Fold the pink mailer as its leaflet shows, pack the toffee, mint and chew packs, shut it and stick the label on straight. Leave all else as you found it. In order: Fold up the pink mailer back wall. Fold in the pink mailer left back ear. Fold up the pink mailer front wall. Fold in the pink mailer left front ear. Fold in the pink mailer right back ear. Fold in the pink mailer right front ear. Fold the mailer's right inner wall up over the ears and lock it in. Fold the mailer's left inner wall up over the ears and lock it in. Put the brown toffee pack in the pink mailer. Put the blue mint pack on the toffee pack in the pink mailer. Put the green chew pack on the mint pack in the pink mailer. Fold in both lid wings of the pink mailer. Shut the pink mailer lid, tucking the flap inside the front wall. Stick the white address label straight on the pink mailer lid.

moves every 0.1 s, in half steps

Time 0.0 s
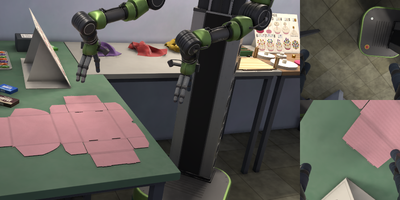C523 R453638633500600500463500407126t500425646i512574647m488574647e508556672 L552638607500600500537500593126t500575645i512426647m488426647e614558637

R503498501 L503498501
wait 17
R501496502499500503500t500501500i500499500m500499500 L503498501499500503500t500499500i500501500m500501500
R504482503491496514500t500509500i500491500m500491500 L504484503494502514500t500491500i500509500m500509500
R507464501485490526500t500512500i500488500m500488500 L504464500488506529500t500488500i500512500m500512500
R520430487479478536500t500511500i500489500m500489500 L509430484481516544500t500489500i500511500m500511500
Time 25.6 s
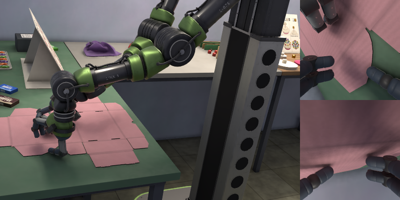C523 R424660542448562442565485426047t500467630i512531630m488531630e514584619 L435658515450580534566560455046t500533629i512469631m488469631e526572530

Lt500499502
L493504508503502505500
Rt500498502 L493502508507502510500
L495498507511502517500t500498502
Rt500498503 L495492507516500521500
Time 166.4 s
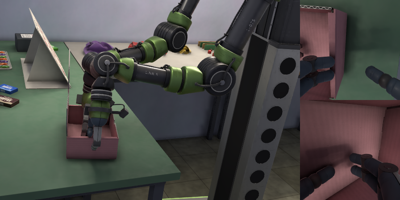C523 R465658537504579439521440423022t500469630i512508646m488508646e530584612 L475646502490599513516515402045t500531630i512470629m488470630e562591529

hold
L501518497i500499503
L501518497i500499504
Lm500500503
Li500499505
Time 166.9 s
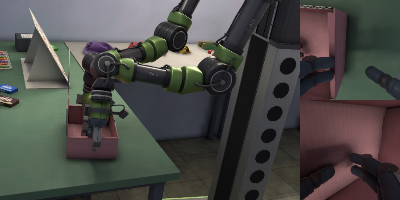C523 R465658537503579439521440423022t500469630i512508646m488508646e530584612 L475646502490599514516515403045t500531630i512470628m488470629e562591528

Li500499506m500500503
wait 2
L500514500i500498506
L500508500m500499503
L500504500i500498506
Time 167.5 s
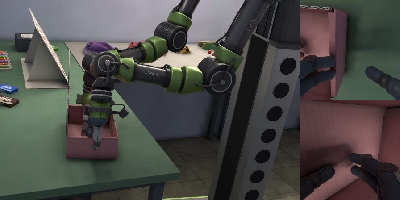C523 R465658537503579439521440423022t500469630i512508646m488508646e530584612 L475645502490599514516516403044t500531630i512470630m488470631e561591528

R507516501 L500500500
R507498501499500498500 L500488500i500497505m500499501
R507472501501500502500 L499474503501500502500m500499500
R505426502505502504500 L501456520523502506500m500500498
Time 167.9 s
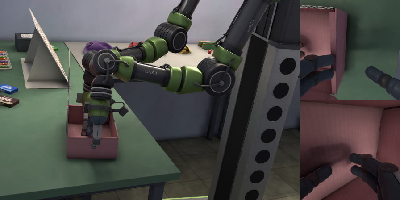C523 R466655537503580440521441422030t500461633i512508646m488508646e531585613 L474643502490598515516516403046t500531630i512468635m488469633e562591528

R503382510506504508500 L507442542550504512500i500500498
R506362537502502508500 L510436556570506517500i500502496
R515372571495500507500 L514434556576506518500
R521402611487498505500 L534430521570508524500i500501498
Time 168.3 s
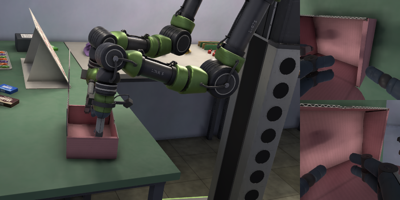C523 R467635543499580440523442422036t500455634i512508646m488508646e536588617 L476633511483585550511552415045t500532630i512470632m488469631e564591526

R525426636480498501500 L557426479555508530500i500500499
R526444642478496501500 L581434439529504528500
R526454638478496501500 L596448417501496522500
R519464633486496503500 L607458404481490519500
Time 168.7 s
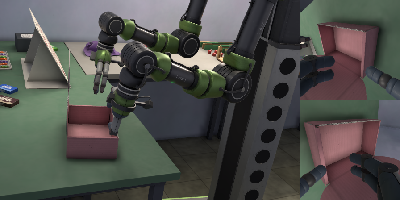C523 R470625566499573431524433430036t500455634i512508646m488508646e547593632 L488622501472574561501564423045t500532630i512470631m488469631e573593524

R512474632497498506500 L613464398469486519500
R506480635506500511500 L615464393463484520500
R504482639509502513500 L615466393460482519500
R504482643512502514500 L604468406463484515500
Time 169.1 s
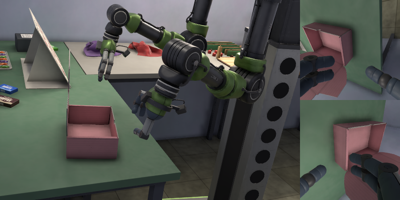C523 R471621588495574432528436428036t500455634i512508646m488508646e556595639 L507616483458580543502548412045t500532630i512470631m488469631e586595530

R502482644513502516500 L587474421470486512500
R503484646513502516500 L564482441481492508500
R501484647513502516500 L545488458
R502484644515502515500 L525494475
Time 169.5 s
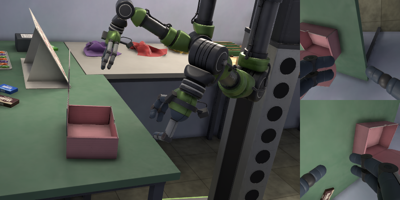C523 R471618613488577438533444424036t500455634i512508646m488508646e564595641 L517613473452582533504539408045t500532630i512470631m488469631e590595535

R502484644515502515500
R502482644516502517500 L505498497
R503482646514502518500
R503482646514502518500
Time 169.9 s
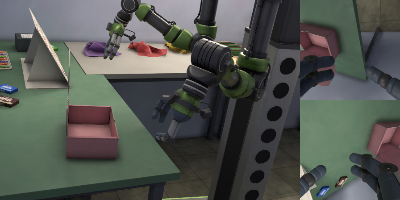C523 R471616636480580444537453420036t500455634i512508646m488508646e568595641 L518613472452582532504539408045t500532630i512470631m488469631e590595535

R502484644513504516500
R503486628512504514500
R501488608510502510500
R502490580
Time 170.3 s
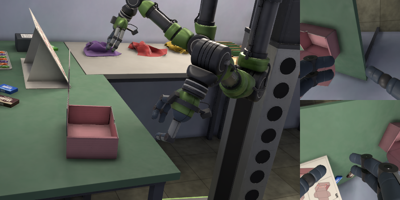C523 R471613657473581449539460417036t500455634i512508646m488508646e566595640 L518613473453582532504539408045t500532630i512470631m488469631e590595535

R501492556
R502496533
hold
hold
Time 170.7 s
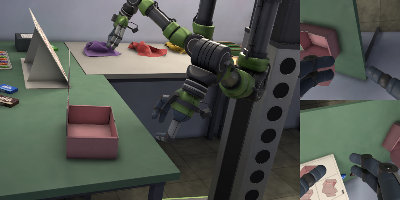C523 R471613662473582449539461417036t500455634i512508646m488508646e564595641 L518613473453582532504539408045t500532630i512470631m488469631e590595535

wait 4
L503498501
hold
hold
Rt500498501i500504501m500503501
Rt500491506i500519505m500519505 L503500501
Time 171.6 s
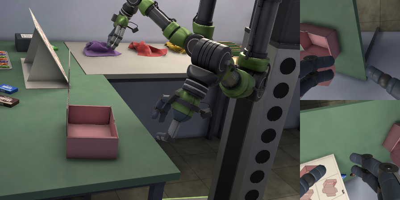C523 R471613663473582450539462416039t500453635i512510647m488509647e564595641 L518613473453582532504539408045t500532630i512470631m488469631e590595535

Rt500481511i500539506m500538505
Rt500478510i500546503m500553501
Rt500483506i500540498m500548496
Ri500533494m500532494
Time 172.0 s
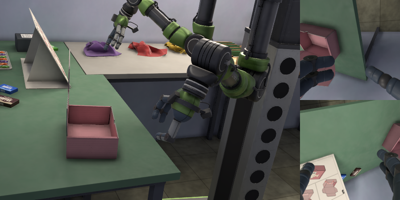C523 R471613663473582450539462416109t500431646i512554652m488559651e564595641 L518613473453582532504539408045t500532630i512470631m488469631e590595535

Rt500494500
Rt500497499
Rt500498499
Ri500501499 B501499504
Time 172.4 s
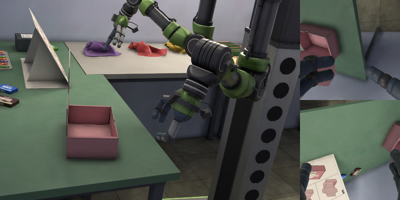C523 R471613662473582450539462416126t500425646i512574647m488574647e564595641 L518613473453582532504539408045t500532630i512470631m488469631e590595535

B505497515
B511494531
B516491546
B520488557
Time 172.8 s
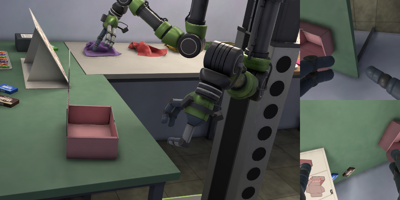C523 R459612650478582447548462421126t500425646i512574646m488574647e555595639 L526613466449582527514539409045t500532630i512470631m488469631e590595536

B523487565
B524486569
B524487568
B522488562
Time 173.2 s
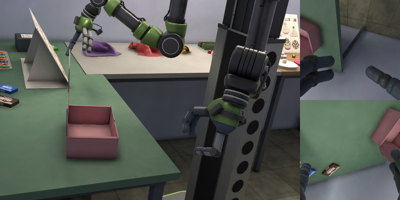C523 R438613624490582444563461433126t500425646i512574646m488574647e535595633 L541613458445582516532539414045t500532630i512470631m488469631e591595539

B518489553
B513492541
B509495526
L505498502 B504498510
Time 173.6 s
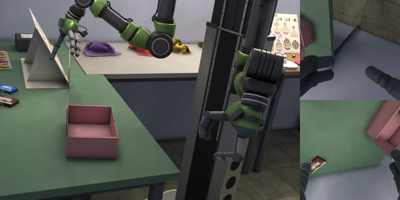C523 R429613608496582443570461440126t500425646i512574646m488574647e523595627 L550613454443582510541539418045t500532630i512470631m488469631e590595540

hold
hold
hold
hold
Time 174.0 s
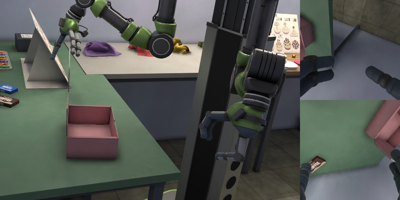C523 R430613608496582443570462440126t500425646i512574646m488574647e523595627 L550613454443582510541539418045t500532630i512470631m488469631e590595540

R496502500t500501500i500499500m500499500
R479512495503498501500t500505500i500495500m500495500
R456524490510492502500i500495500
R422542481527480504500t500503501i500497501m500498501
